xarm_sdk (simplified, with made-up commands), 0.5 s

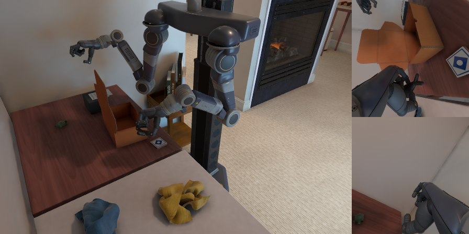R 416 -435 272, 65 -8 -76, 73 -20 65, 30, tips 16 16 107, 16 78 108, 6 44 75, -10 41 66, -22 39 60. L 422 117 117, 69 20 -70, -30 95 -3, 12, tips 17 -27 106, 18 -64 107, 6 -45 63, -10 -43 57, -22 -41 51. Base. Camera 852 802 748, -55 -62 -56, -75 67 0
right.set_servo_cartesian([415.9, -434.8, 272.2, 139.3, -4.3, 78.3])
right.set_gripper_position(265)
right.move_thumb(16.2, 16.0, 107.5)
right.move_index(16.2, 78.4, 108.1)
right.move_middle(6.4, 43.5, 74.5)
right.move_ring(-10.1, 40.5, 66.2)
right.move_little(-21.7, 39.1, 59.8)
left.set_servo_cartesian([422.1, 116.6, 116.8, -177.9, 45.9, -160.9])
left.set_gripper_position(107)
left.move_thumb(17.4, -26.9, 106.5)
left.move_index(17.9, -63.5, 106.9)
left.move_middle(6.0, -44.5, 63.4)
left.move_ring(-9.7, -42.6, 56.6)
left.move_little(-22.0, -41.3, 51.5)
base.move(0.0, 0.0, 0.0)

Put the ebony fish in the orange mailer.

right.set_servo_cartesian([416.4, -435.0, 271.9, 139.4, -4.3, 78.3])
right.move_thumb(16.1, 15.8, 107.5)
right.move_index(16.2, 78.5, 108.2)
right.move_middle(6.4, 43.5, 74.6)
right.move_ring(-10.1, 40.1, 66.8)
right.move_little(-21.1, 39.1, 60.4)
left.set_servo_cartesian([396.0, 41.2, 118.2, -177.0, 30.8, -146.1])
left.set_gripper_position(0)
left.move_thumb(17.2, -33.8, 104.3)
left.move_index(19.0, -56.6, 105.2)
left.move_middle(6.0, -44.5, 63.6)
left.move_ring(-10.2, -43.2, 55.9)
left.move_little(-21.7, -41.3, 51.4)
